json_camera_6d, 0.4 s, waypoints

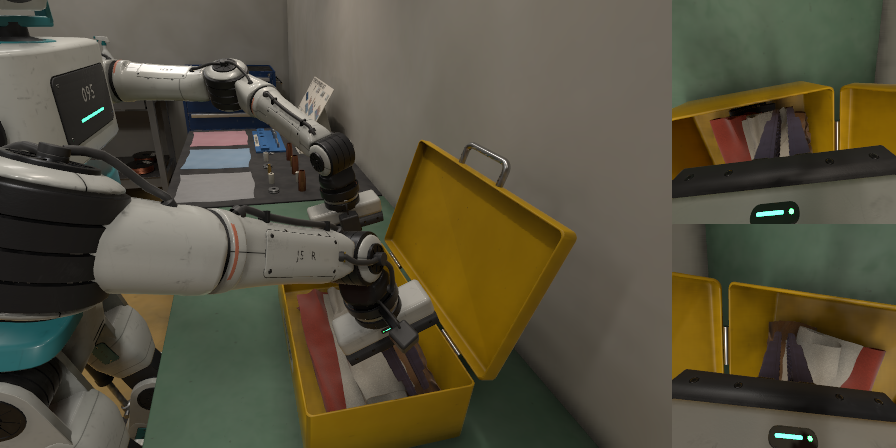R 119 238 586, 39 77 51, -89 45 0, 10. L 44 102 781, 19 85 50, 95 -28 10, 11. Base. Camera 511, 3 -89 -46
{"right": {"position": [0.119, 0.238, 0.586], "rotation": [0.226, 0.456, -0.861, -0.893, 0.451, 0.005], "gripper": 0.010}, "left": {"position": [0.044, 0.102, 0.781], "rotation": [-0.228, -0.455, 0.861, 0.954, -0.281, 0.104], "gripper": 0.011}, "base": [0.000, 0.000, 0.000]}

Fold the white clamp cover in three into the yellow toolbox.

{"right": {"position": [0.119, 0.238, 0.585], "rotation": [0.227, 0.457, -0.860, -0.895, 0.447, 0.001], "gripper": 0.010}, "left": {"position": [0.052, 0.101, 0.783], "rotation": [-0.229, -0.455, 0.860, 0.954, -0.279, 0.106], "gripper": 0.030}, "base": [0.000, 0.000, 0.000]}
